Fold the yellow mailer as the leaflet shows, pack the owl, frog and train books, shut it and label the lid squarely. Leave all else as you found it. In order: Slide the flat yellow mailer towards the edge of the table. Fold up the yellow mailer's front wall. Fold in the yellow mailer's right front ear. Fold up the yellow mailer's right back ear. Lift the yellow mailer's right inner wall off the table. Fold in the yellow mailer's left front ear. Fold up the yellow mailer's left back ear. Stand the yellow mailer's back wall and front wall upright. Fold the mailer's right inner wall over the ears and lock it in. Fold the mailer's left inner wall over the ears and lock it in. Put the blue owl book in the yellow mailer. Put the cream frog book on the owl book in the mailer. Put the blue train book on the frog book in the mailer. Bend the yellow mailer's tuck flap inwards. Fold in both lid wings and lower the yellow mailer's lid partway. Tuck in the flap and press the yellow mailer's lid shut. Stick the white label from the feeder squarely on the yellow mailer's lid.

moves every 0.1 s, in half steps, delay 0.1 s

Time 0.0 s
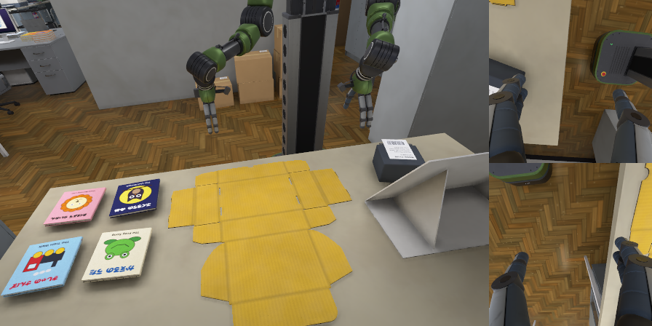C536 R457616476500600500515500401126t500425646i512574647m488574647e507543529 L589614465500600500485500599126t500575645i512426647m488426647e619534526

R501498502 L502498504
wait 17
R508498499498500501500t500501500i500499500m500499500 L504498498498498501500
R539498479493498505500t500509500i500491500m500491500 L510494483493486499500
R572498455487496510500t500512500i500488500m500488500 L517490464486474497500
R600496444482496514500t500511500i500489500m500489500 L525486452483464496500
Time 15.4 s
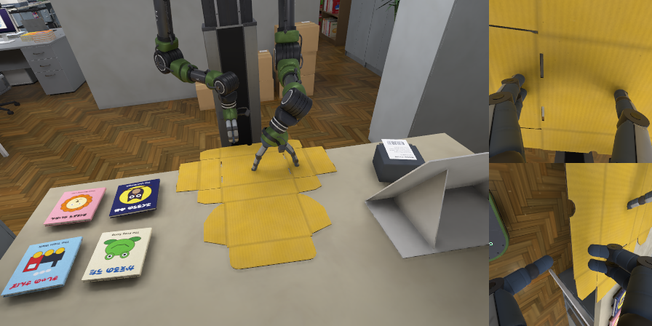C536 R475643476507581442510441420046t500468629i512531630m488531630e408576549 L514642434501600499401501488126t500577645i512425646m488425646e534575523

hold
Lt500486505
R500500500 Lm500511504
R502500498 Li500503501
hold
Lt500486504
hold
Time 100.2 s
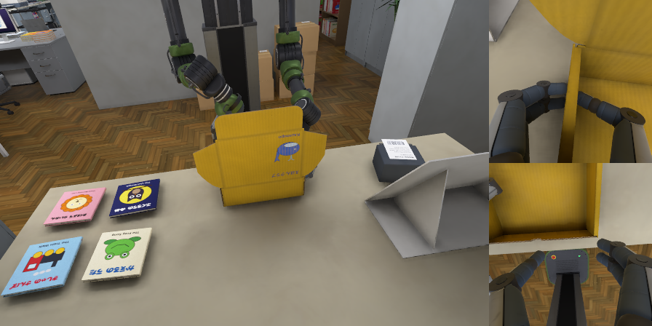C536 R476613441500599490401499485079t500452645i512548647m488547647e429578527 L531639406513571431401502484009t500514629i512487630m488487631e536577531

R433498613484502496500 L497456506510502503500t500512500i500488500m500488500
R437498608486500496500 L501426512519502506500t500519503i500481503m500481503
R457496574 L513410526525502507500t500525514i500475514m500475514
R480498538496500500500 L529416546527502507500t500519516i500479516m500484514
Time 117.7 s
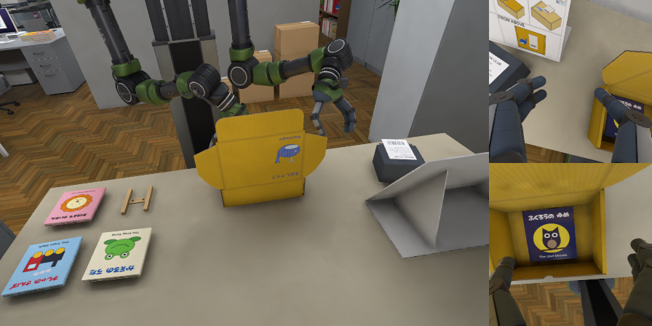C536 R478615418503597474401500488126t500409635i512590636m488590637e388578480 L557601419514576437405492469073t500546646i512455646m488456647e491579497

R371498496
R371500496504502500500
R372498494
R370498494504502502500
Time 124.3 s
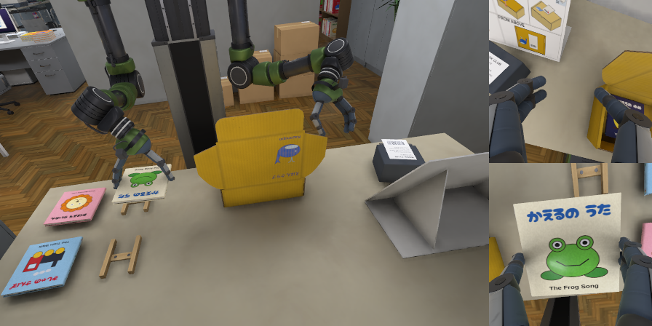C536 R417616398502598479400500491126t500422643i512576645m488576645e381578493 L557601419514576437405492469073t500546646i512455646m488456647e491579497

R571492591500498500500
R590494571498498500500
R607498547
R615498528496498498500
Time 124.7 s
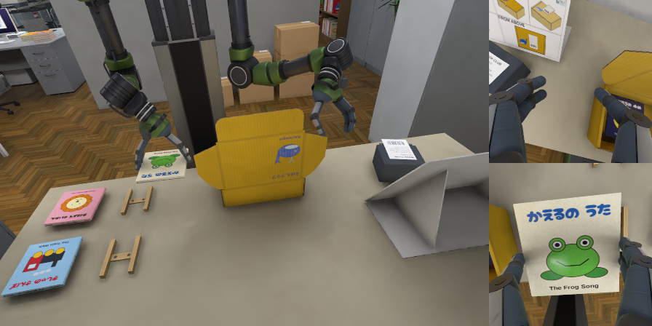C536 R430615414501598478400499490126t500422643i512576645m488576645e374577499 L557601419514576437405492469073t500546646i512455646m488456647e491579497

R621498513
R622500507
R625500503496498498500
R623498503
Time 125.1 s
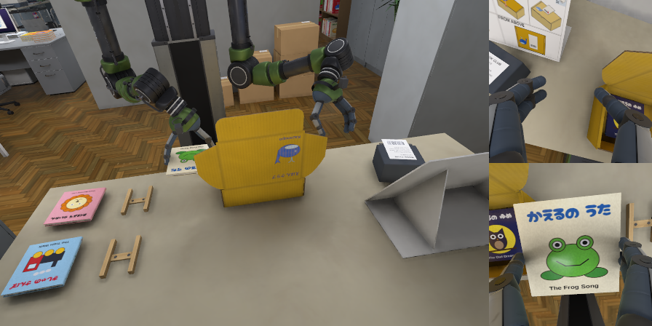C536 R452615416502597477401499490126t500422643i512576645m488576645e378578488 L557601418514576437405492469073t500546646i512455646m488456647e491579497

R622498505
R622498505496500498500
R622498505
R620498505496498498500
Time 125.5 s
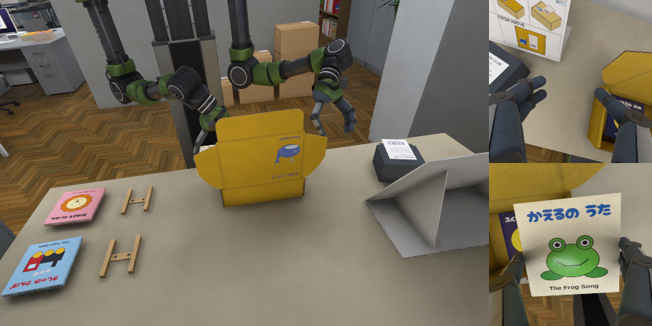C536 R475615416502597475401499489126t500422643i512576645m488576645e390578478 L557601418514576437405492469073t500546646i512455646m488456647e491579497

R620498505496498498500
R614498504
R578498504
Rt500517506i500487505m500483506
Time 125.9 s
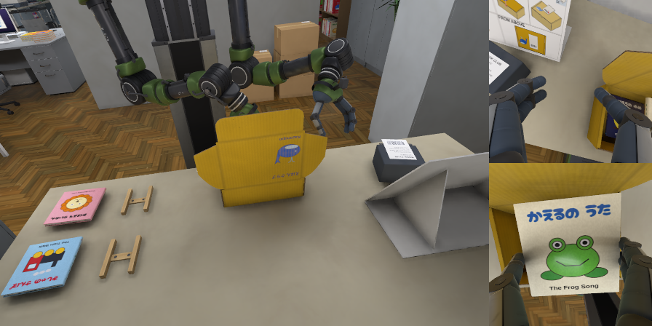C536 R494615417503596473401500488126t500422643i512576645m488576645e401576472 L557601419514576437405492469073t500546646i512455646m488456647e491579497

hold
R496496501
hold
hold
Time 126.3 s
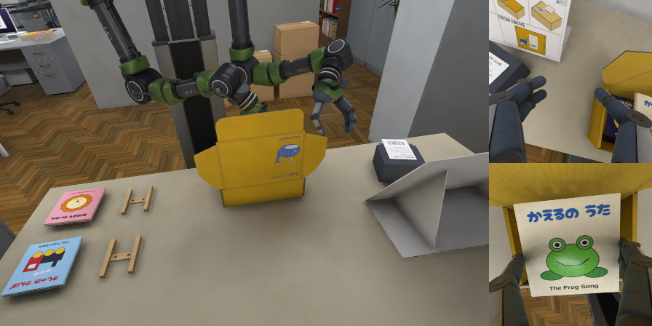C536 R499615417503596473401500488126t500422643i512576646m488576645e405575471 L557601419514576437405492469073t500546646i512455646m488456647e491579497

hold
R499534490506500501500
R501570478512500501500
R498598480512500501500
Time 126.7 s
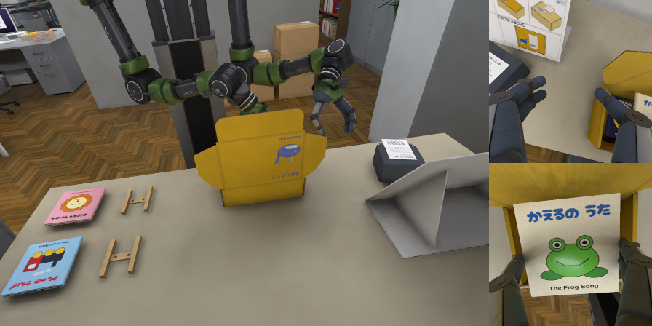C536 R499617416503596474401500488126t500422643i512576646m488576645e405575471 L558601419514576437405492469073t500546646i512455646m488456647e491579497

R499602490
R496590500
R498570502
R498540502
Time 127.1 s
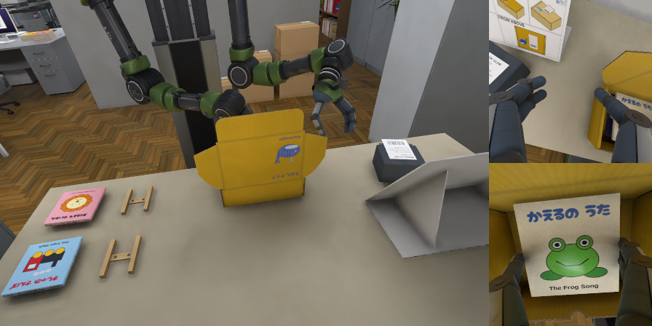C536 R499635414502598479401500488126t500422643i512576646m488576645e407574468 L557601418514576437405492469073t500546646i512455646m488456647e491579497

hold
R498502502
hold
hold
Rt500513505i500491503m500487504
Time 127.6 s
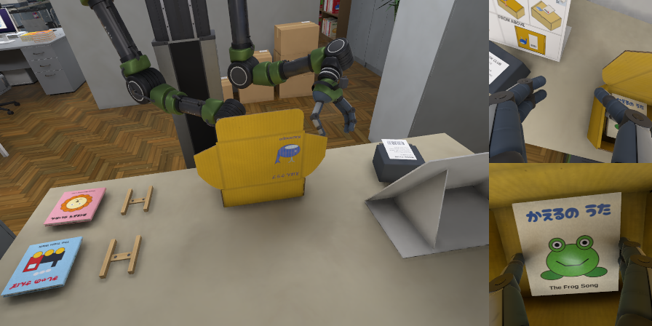C536 R499640414503598479401500488126t500421643i512576645m488577645e407574468 L557601419514576437405492469073t500546646i512455646m488456647e491579497

Rt500504502i500497501m500496502
Rt500499500i500501500m500501500
Rt500498499i500502499m500502499
Rt500497498i500503498m500503498
Rt500496497i500504497m500504497
Rt500489492i500512492m500511492
Rt500492494
hold
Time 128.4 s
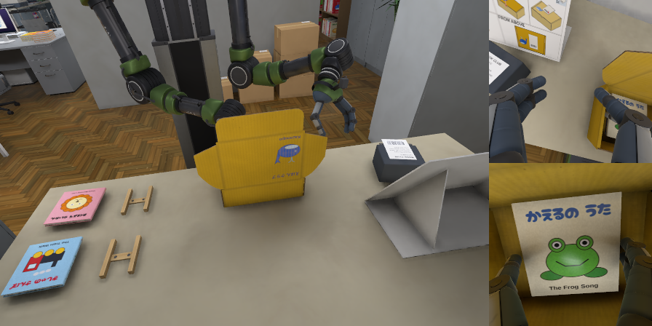C536 R499640414503598479401500488126t500413638i512584641m488584640e407574468 L557601419514576437405492469073t500546646i512455646m488456647e491579497

hold
Rt500499500
hold
R498492502
R500460504
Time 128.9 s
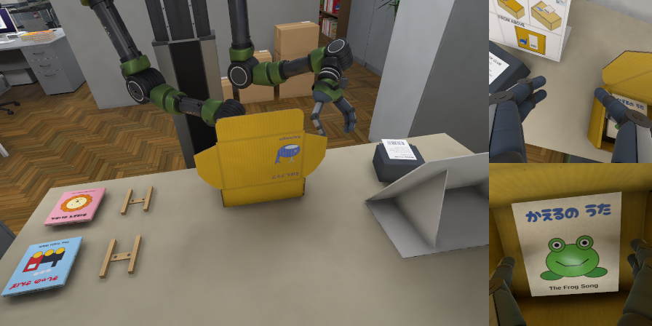C536 R499640414503598479401500488126t500409635i512590637m488590636e407574468 L557601419514576437405492469073t500546646i512455646m488456647e491579497

R497422508
R496392518494500499500
R485386526490500501500
R452406526490500501500
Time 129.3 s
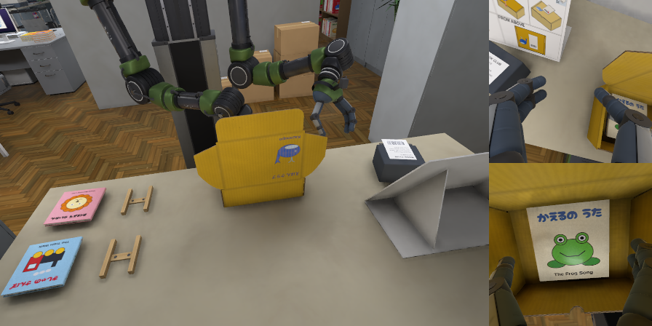C536 R499626415503597477401500488126t500409635i512590637m488590636e405575471 L557601418514576437405492469073t500546646i512455646m488456647e491579497

R417434518494500499500
R386466506
R371484498502500500500
R366496496
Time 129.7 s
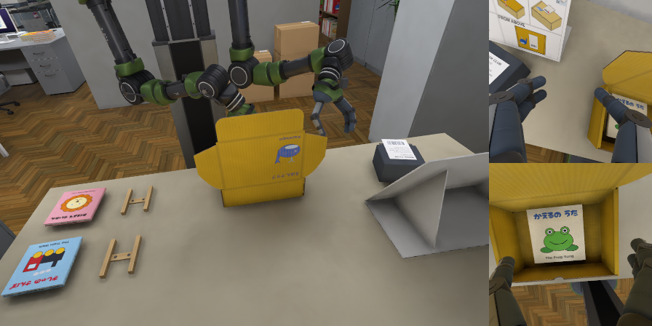C536 R484615418504596474401500488126t500409635i512590637m488590636e391578478 L557601419514576437405492469073t500546646i512455646m488456647e491579497

R366498496504500502500
R368498496
R368498496504498502500
R368498496
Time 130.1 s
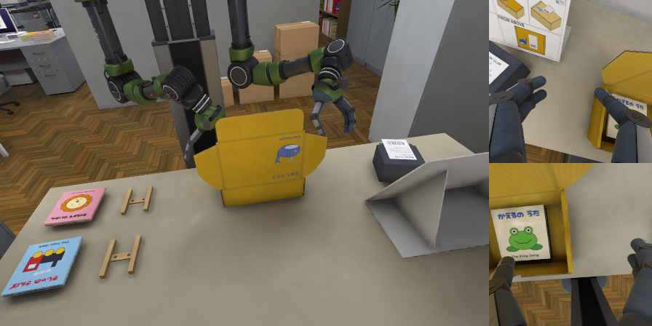C536 R463615417503597475401500488126t500409635i512590637m488590636e381579485 L557601419514576437405492469073t500546646i512455646m488456647e491579497

R368500494504500500500
R368500490
R369500484504500502500
R373500470
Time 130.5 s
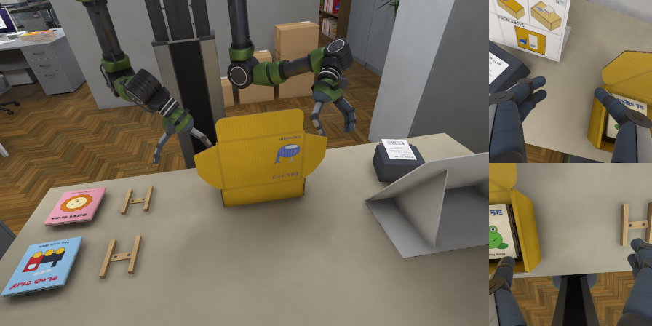C536 R436615415504597478401501487126t500409635i512590637m488590636e374577500 L557601419514576437405492469073t500546646i512455646m488456647e491579497

R379500455
R387502436
R395504423502500502500
R400504409
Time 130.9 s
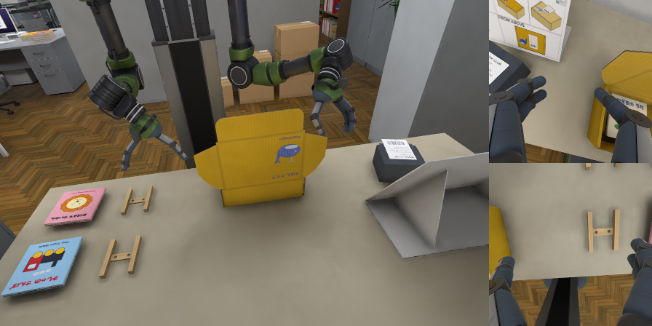C536 R415615407503598479401501487126t500409635i512590637m488590636e381577498 L557601419514576437405492469073t500546646i512455646m488456647e491579497

R405504404500498502500
R407504402
R409504404
R411502404
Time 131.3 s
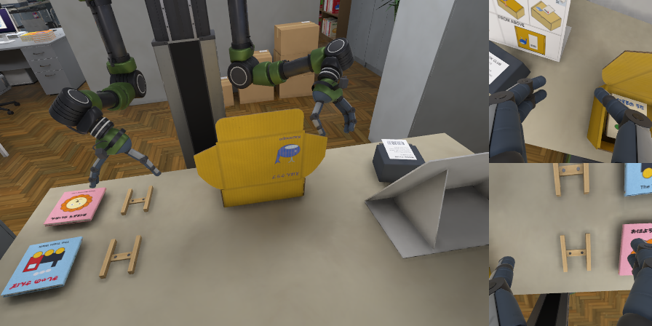C536 R398616389504598479401501486126t500409635i512590637m488590636e383579481 L557601418514576437405492469073t500546646i512455646m488456647e491579497

R411502404
R411502404
R409502404500498502500
R411502404
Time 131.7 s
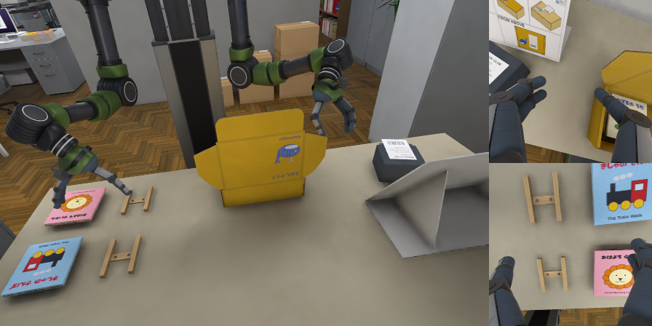C536 R381617372503598479401500486126t500409635i512590637m488590636e378576462 L557601419514576437405492469073t500546646i512455646m488456647e491579497

R411502404
R413504405
R416510409
R432536429
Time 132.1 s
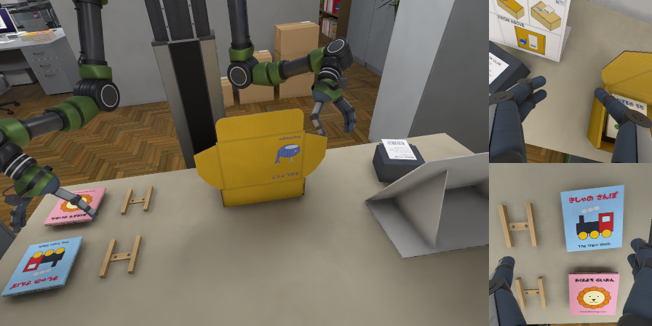C536 R365618354503598480401500485126t500409635i512590637m488590636e370569443 L557601418514576437405492469073t500546646i512455646m488456647e491579497

R453558454
R478552479
hold
hold
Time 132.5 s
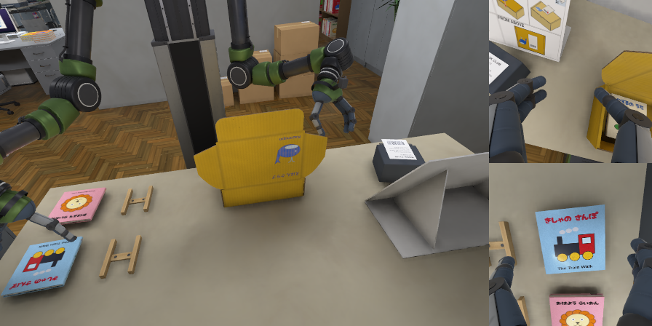C536 R358626345503598480401500485126t500409635i512590637m488590636e366564436 L557601418514576437405492469073t500546646i512455646m488456647e491579497

hold
hold
R498532502
R494564501
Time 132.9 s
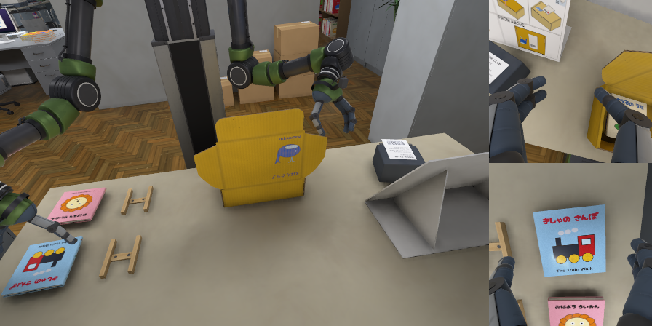C536 R358627345503598479401500485126t500409635i512590637m488590636e367564436 L557601419514576437405492469073t500546646i512455646m488456647e491579497

R494576501
R496564501
R500536502
hold
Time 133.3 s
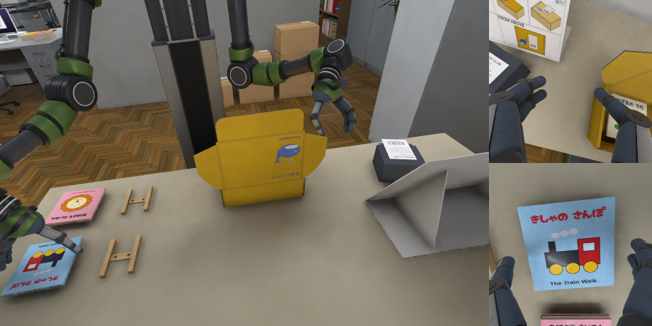C536 R357639345503598479401500485126t500409635i512590637m488590636e365562433 L557601418514576437405492469073t500546646i512455646m488456647e491579497

R502502502
hold
hold
R500498502t500506504i500494504m500496503
Rt500514509i500486509m500489508
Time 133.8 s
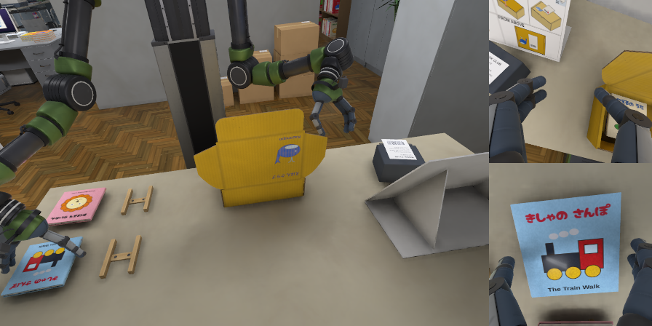C536 R357640345503598479401500485126t500409636i512590637m488590636e365562433 L557601419514576437405492469073t500546646i512455646m488456647e491579497

Rm500489508
Rt500513507i500487507m500488508
Rt500500499i500487504m500487505
Rt500501500i500499500m500493502
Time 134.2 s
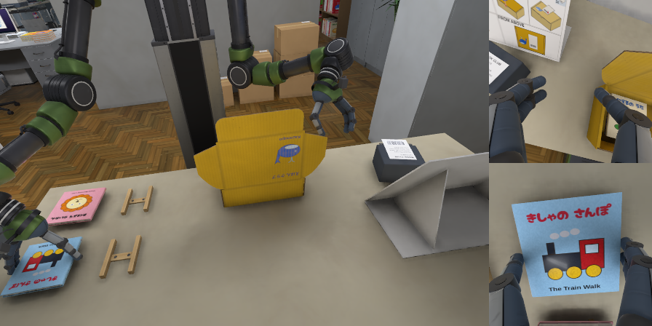C536 R357640345503598479401500485126t500421643i512578645m488579644e365562433 L557601419514576437405492469073t500546646i512455646m488456647e491579497

Rt500508504i500496502m500495502
Rt500519508i500494503m500496502
Rt500523509i500488505m500491504
Rt500520507i500486505m500487505
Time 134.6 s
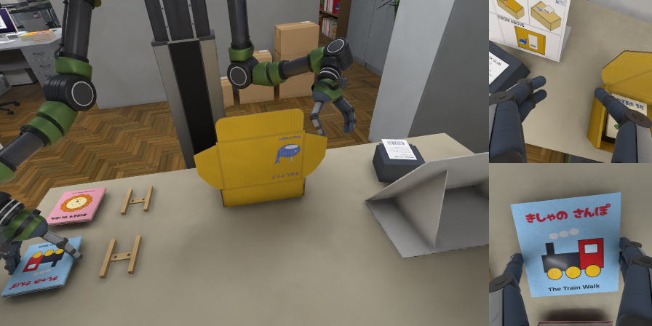C536 R357640345503598479401500485126t500422644i512577645m488578644e365562433 L557601419514576437405492469073t500546646i512455646m488456647e491579497

Ri500484505m500485505
R498500502500500500500
hold
hold
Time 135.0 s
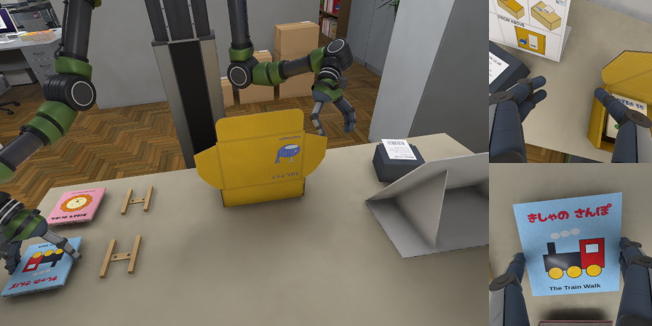C536 R357640345504598479401500485126t500423644i512577645m488577645e365562433 L557601419514576437405492469073t500546646i512455646m488456647e491579497

R500456502
R503412504
R518386518
R537392541
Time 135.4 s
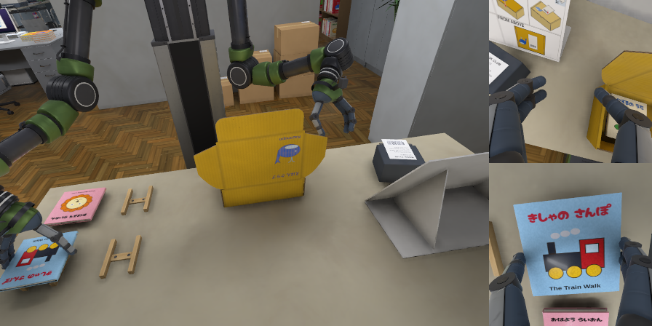C536 R357631345503598479401500485126t500423644i512577645m488577644e366563435 L557601418514576437405492469073t500546646i512455646m488456647e491579497

R558426568
R576456584
R585482593
R587490595
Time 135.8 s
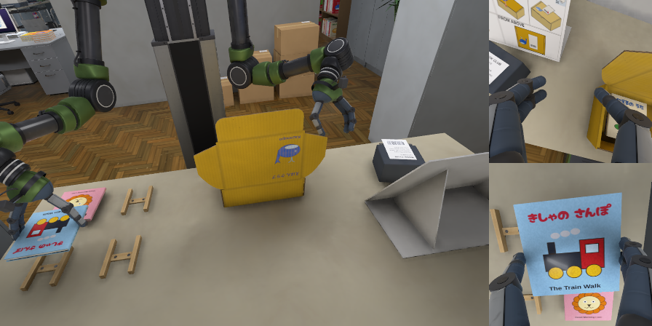C536 R370618359503598479401500485126t500423644i512577645m488577644e374573451 L557601419514576437405492469073t500546646i512455646m488456647e491579497

R587492597
R587492597500502498500
R587492597
R587492597
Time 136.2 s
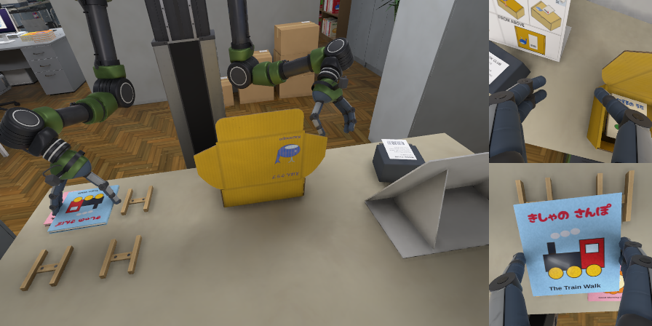C536 R386617377503598479401500486126t500423644i512577645m488577644e381578470 L557601419514576437405492469073t500546646i512455646m488456647e491579497

R587492595
R587492595
R587492595
R587492597500502500500
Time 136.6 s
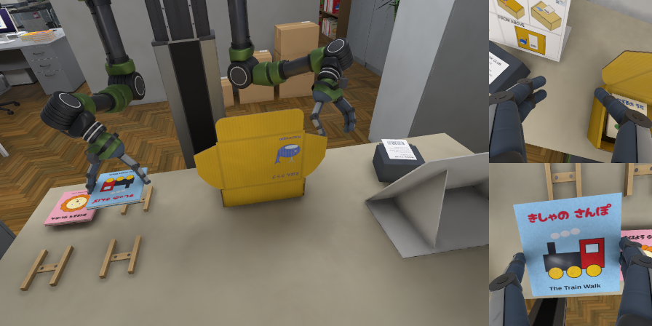C536 R402616394503598479401500486126t500423644i512577645m488577644e383579488 L557601419514576437405492469073t500546646i512455646m488456647e491579497

R589492594
R594494586
R602494573
R610496560498500498500
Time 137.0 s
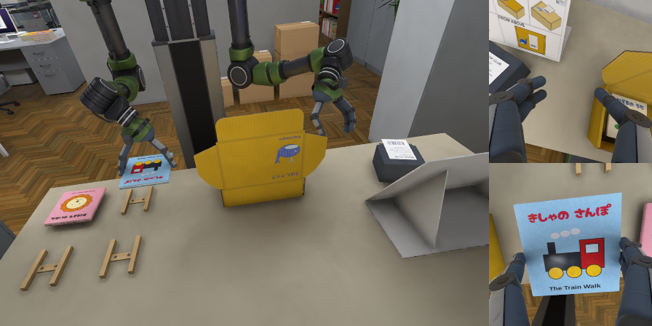C536 R419615409502598479401499487126t500423644i512577645m488577644e378577500 L557601419514576437405492469073t500546646i512455646m488456647e491579497

R618496543
R624498527
R629498514496500498500
R630500506
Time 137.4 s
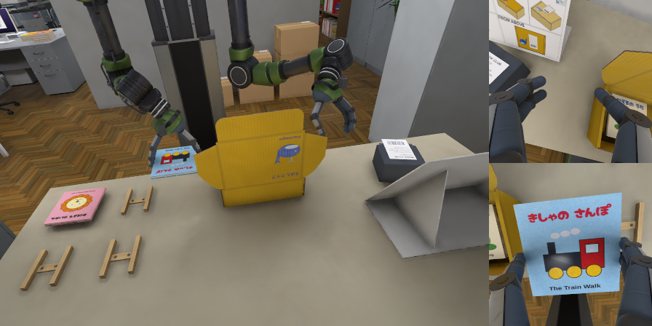C536 R438615415502598478401499487126t500423644i512577645m488577644e374577498 L557601419514576437405492469073t500546646i512455646m488456647e491579497

R630500504496500498500
R630500504496500498500
R630498504
R629498504496500498500
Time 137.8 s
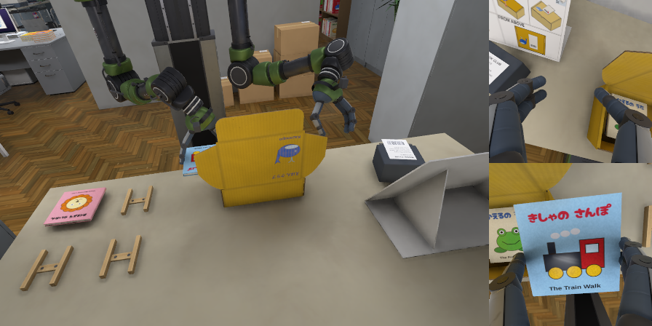C536 R465615416502597475401499487126t500423644i512577645m488577644e383579483 L557601418514576437405492469073t500546646i512455646m488456647e491579497

R629498504496500498500
R629498504496500498500
R629498504496500498500
R621498503
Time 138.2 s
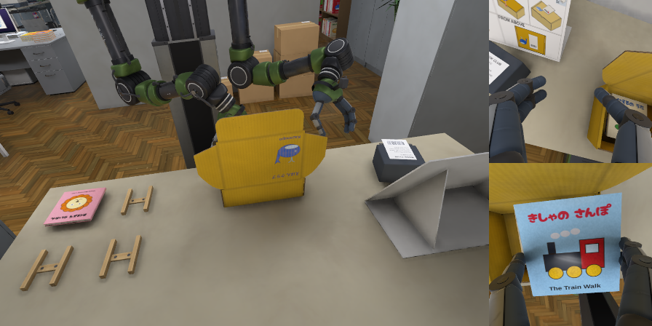C536 R488615416502596473401499488126t500423644i512577645m488577644e397577474 L557601419514576437405492469073t500546646i512455646m488456647e491579497

R582498504498500498500
R538496503
hold
Rt500517506i500483506m500487505
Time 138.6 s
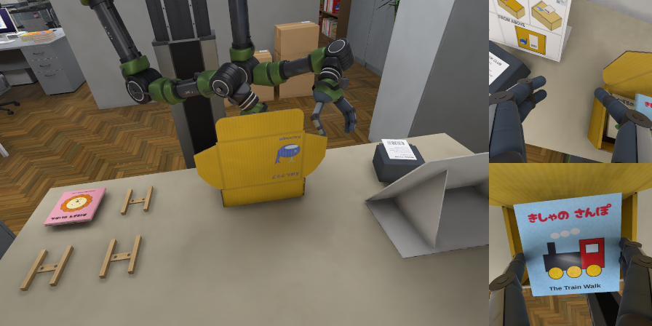C536 R499615417503596473401499488126t500423644i512577645m488577644e405575471 L558601419514576437405492469073t500546646i512455646m488456647e491579497

hold
hold
hold
R499530488506500501500
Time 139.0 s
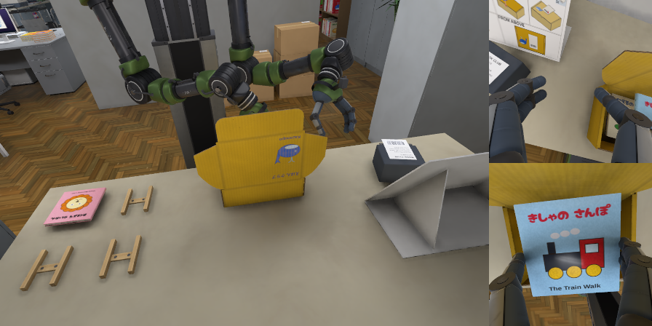C536 R499615417503596473401500488126t500422644i512576646m488577645e405575471 L557601419514576437405492469073t500546646i512455646m488456647e491579497

R501564478512502501500
R498588480512502501500
R497590490
R498580498
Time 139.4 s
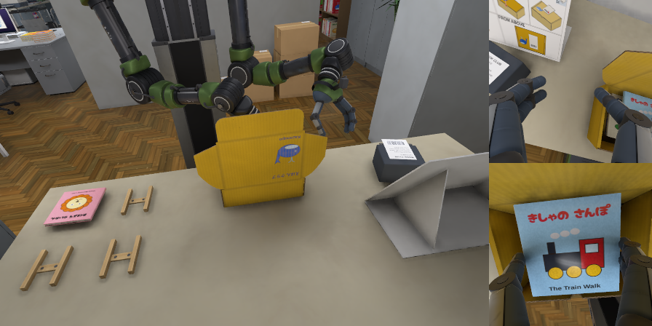C536 R499629413502598479401499489126t500422644i512576646m488577645e407574469 L557601418514576437405492469073t500546646i512455646m488456647e491579497

R498562502
R498534502
R498514502
hold
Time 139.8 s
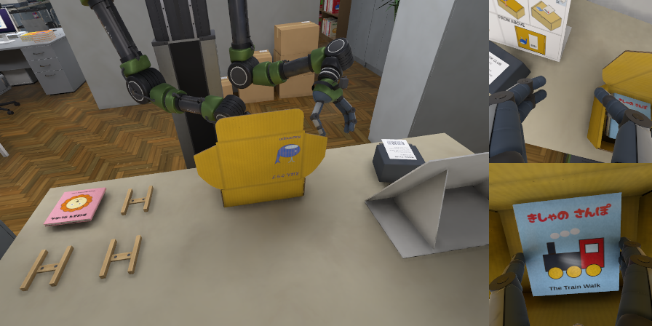C536 R499637413502598479401500489126t500422644i512576645m488577645e407574468 L557601419514576437405492469073t500546646i512455646m488456647e491579497

hold
Rt500513505i500488504m500490504
Rt500504502i500496502m500497502
Rt500499500i500501500m500501500
Rt500498499i500502499m500502499
Rt500497498i500503498m500503498
Rt500496497i500504497m500504497
